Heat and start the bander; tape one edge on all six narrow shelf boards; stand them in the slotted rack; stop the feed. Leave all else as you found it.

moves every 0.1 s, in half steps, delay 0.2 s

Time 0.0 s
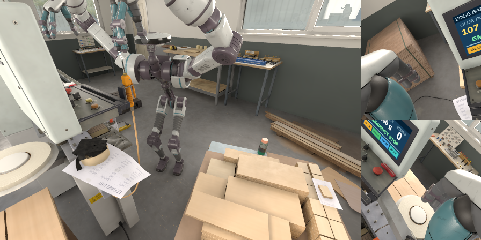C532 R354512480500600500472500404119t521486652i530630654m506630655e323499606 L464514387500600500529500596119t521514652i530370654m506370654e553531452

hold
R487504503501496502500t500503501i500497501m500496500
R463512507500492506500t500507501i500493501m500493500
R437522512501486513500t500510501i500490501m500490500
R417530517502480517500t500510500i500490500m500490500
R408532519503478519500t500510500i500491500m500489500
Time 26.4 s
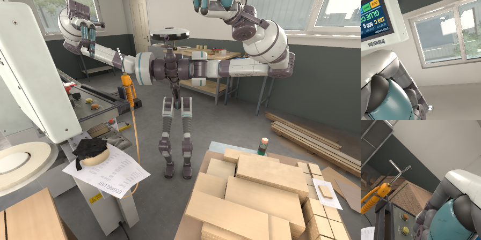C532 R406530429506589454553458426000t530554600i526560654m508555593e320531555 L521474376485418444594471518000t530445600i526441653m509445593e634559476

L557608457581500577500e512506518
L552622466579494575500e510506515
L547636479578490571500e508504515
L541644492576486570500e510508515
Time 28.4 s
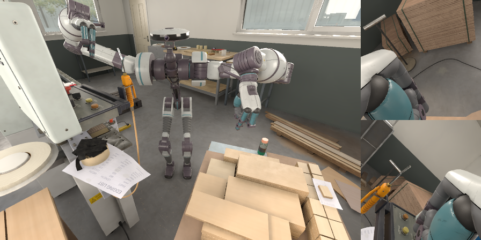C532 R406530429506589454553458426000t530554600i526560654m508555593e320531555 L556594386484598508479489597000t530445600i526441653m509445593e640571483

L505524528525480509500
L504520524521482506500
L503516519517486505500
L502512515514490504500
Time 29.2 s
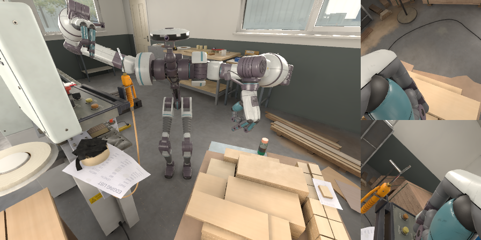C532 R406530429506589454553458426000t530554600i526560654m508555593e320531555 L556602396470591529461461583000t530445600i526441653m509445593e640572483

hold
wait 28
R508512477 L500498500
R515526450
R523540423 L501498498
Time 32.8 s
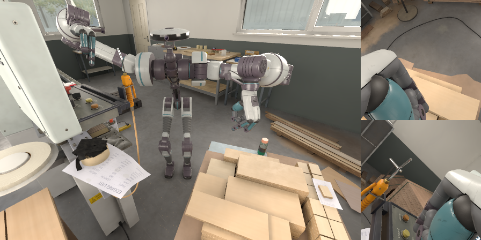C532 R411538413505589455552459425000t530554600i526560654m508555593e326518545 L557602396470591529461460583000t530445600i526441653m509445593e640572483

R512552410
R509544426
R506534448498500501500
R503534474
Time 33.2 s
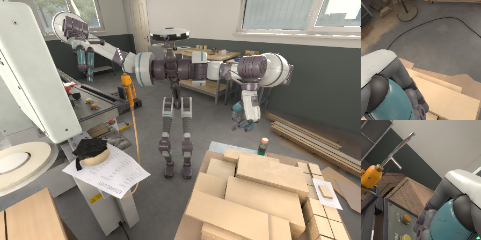C532 R414549394505589455552459425000t530554600i526560654m508555593e333511531 L557602396470591529461460583000t530445600i526441653m509445593e640572483

R500538492
R499538502
R498532501
R498522499
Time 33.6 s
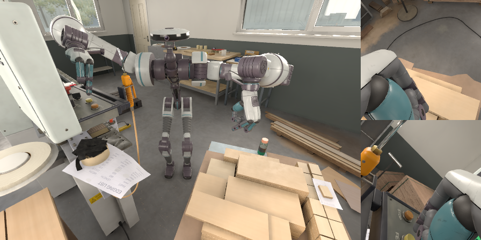C532 R415557389504589454553459426000t530554600i526560654m508555593e334510527 L557602396470591529461460583000t530445600i526441653m509445593e640572483

R501510498
R500484500
R500460500
R500442500
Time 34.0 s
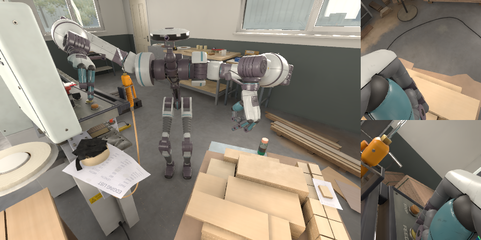C532 R415560389504588454553459426000t530554600i526560654m508555593e334510527 L557601396470591529461460583000t530445600i526441653m509445593e640572483

R501440502
R499452520
R495468540
R491472564502502501500
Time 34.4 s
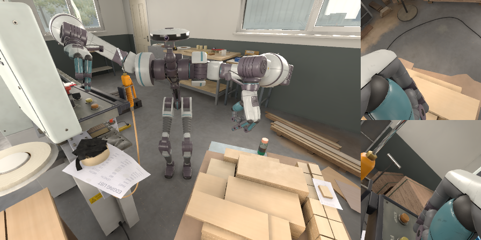C532 R415549390504589454553459426000t530554600i526560654m508555593e334510529 L557602396470591529461460583000t530445600i526441653m509445593e640572483

R489472580503502503500
R484474589504506507500
R482482590508510510500
R479492586513514514500
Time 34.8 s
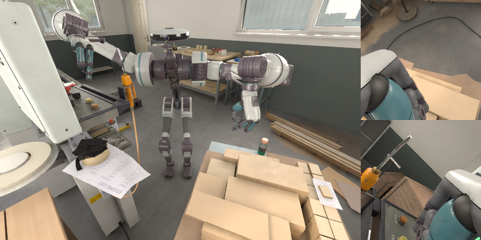C532 R413543403503589455552460425000t530554600i526560654m508555593e329514541 L556602396470591529461460583000t530445600i526441653m509445593e640572483

R477498577514514516500
R482502559512514516500
R487504542509510513500
R492502523506506508500
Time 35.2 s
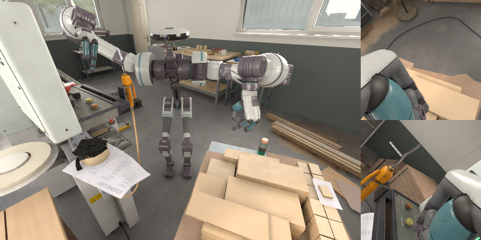C532 R408541420490592461548470418000t530554600i526560654m508555593e329514552 L557602396470591529461460583000t530445600i526441653m509445593e640572483

R496502507
hold
hold
hold
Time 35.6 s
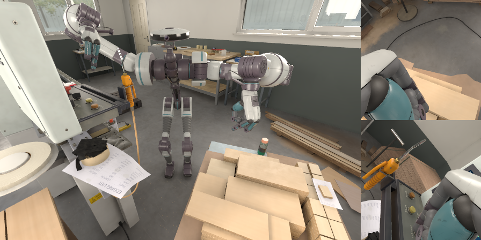C532 R406542425485592464547475415000t530554600i526560654m508555593e329513554 L557602396470591529461460583000t530445600i526441653m509445593e640572483

B495501499
B487503498
B477505497
B468507496
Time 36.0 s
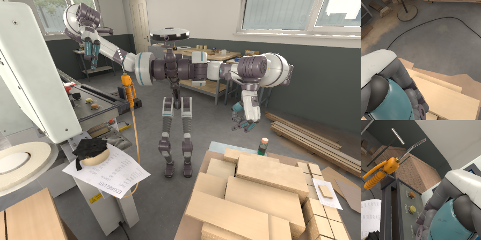C532 R406542425485592465546475415000t530554600i526560654m508555593e330513556 L556602397470591530461460583000t530445600i526441653m509445593e641572485

L502496509498500499500 B459509495
B452510494
B445512494
B440513493
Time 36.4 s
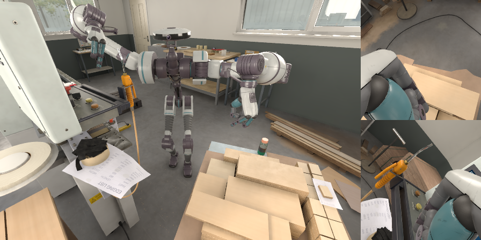C532 R409542440484592465545475414000t530554600i526560654m508555593e335513574 L558602410471591530462460584000t530445600i526441653m509445593e644572498

B435514492
B432515491
B429516491
B429516491
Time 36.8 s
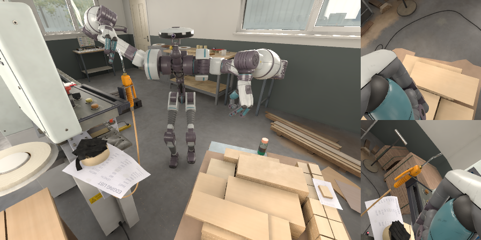C532 R414542467484592465543475413000t530554600i526560654m508555593e343513603 L563602433471591530464460584000t530445600i526441653m509445593e650572520

B430516491
B432515491
B435514492
B440513493
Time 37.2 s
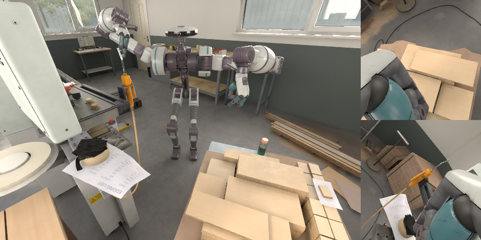C532 R421542502483592466541475412000t530554600i526560654m508555593e352513635 L569602464472591531466461585000t530445600i526441653m509445593e658572545

B445512493
B452510494
L499502496 B460509495
B469507496
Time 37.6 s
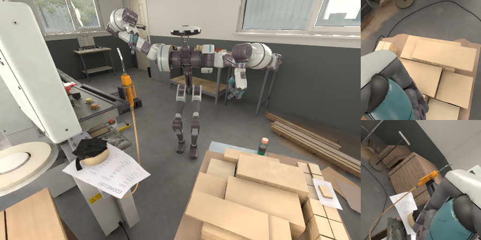C532 R426541524482592466539475412000t530554600i526560654m508555593e361513661 L573601483473591531468461586000t530445600i526441653m509445593e664572564

B477505497
B487503498
hold
hold
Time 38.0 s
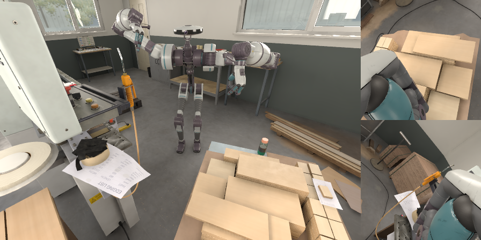C532 R429541536482592466538475411000t530554600i526560654m508555593e365513672 L576601494473591531469461587000t530445600i526441653m509445593e667572573

hold
hold
hold
hold
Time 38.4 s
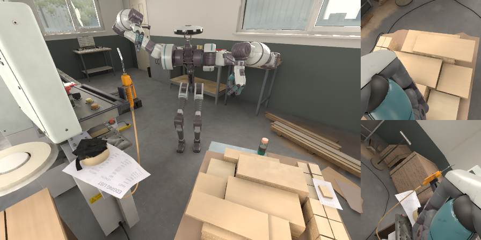C532 R429542535482592466538475411000t530554600i526560654m508555593e365513672 L575602493473591532469460586000t530445600i526441653m509445593e667572572

hold
hold
hold
B500501500
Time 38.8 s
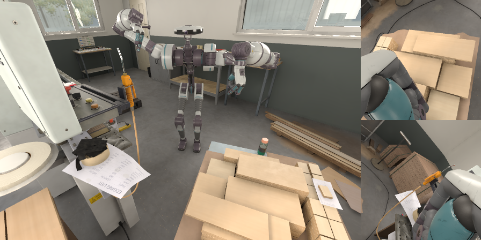C532 R429542536482592466538475411000t530554600i526560654m508555593e365513672 L576602494473591532469461586000t530445600i526441653m509445593e667572572

B498504501
B497507501
B495511502
B494514502
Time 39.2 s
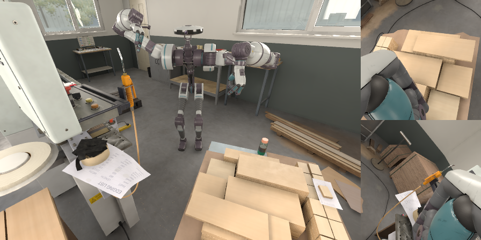C532 R430542536482592466538475411000t530554600i526560654m508555593e366513672 L577602494473591532469461586000t530445600i526441653m509445593e669572573

B492518503
B491520503
B490523504
B489526504
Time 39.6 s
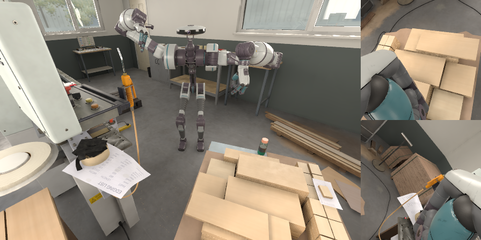C532 R437542537482592466539475411000t530554600i526560654m508555593e373513673 L585602496473591532468461586000t530445600i526441653m509445593e677572576

B488529504
B487531505
B486533505
B485535506
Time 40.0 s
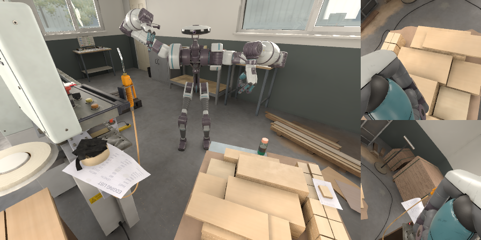C532 R451542539482592466540475412000t530554600i526560654m508555593e386513674 L598602500473591531467461586000t530445600i526441653m509445593e690572581

B484537506
B483538506
B483539506
B482540506
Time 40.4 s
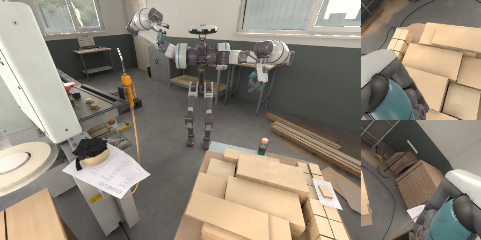C532 R468542542483592466542475413000t530554600i526560654m508555593e402513675 L617602505472591531466461585000t530445600i526441653m509445593e708572588

B482541506
B482541506
B482541507
B482541507
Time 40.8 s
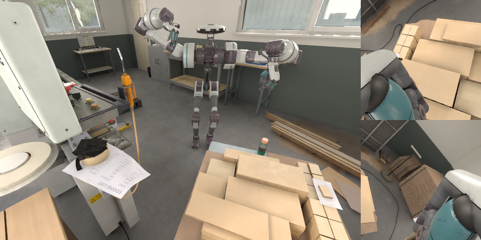C532 R488542545483592465543475413000t530554600i526560654m508555593e419513678 L637602511471591530464461585000t530445600i526441653m509445593e727572595

B483541507
B483540506
B483539506
B483537506
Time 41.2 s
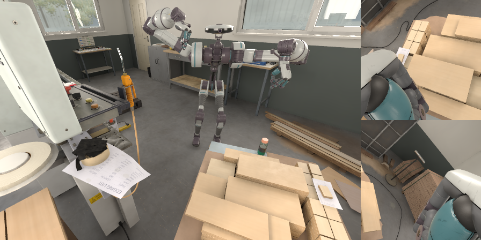C532 R512542550484592465545475414000t530554600i526560654m508555593e437513680 L661602518471591530462461584000t530445600i526441653m509445593e746572604

B484536506
B486534505
B487532505
B487529505
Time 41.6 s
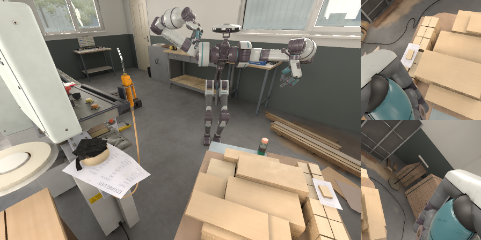C532 R528542553485592465546475415000t530554600i526560654m508555593e453513683 L678602524470591529461461583000t530445600i526441653m509445593e763572612

B488527504
B489524503
B491522503
B492518503
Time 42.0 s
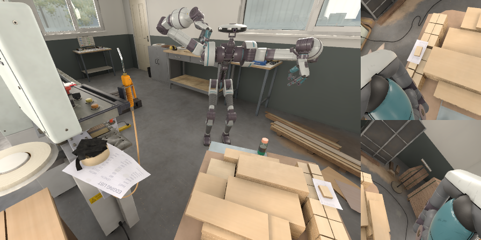C532 R542542556485592465547475415000t530554600i526560654m508555593e465513685 L692602529470591529460460583000t530445600i526441653m509445593e776572617

B494515503
B495512502
B496509501
B497506501
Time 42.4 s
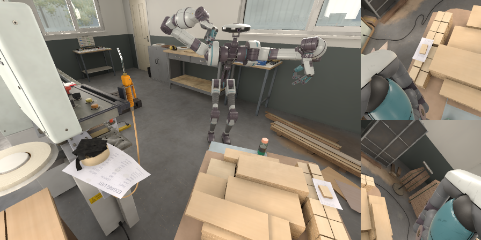C532 R551542558485592464548475416000t530554600i526560654m508555593e472513686 L701602533470591529459461582000t530445600i526441653m509445593e784572621

hold
hold
hold
R488528499504506493500 L502526494498500501500
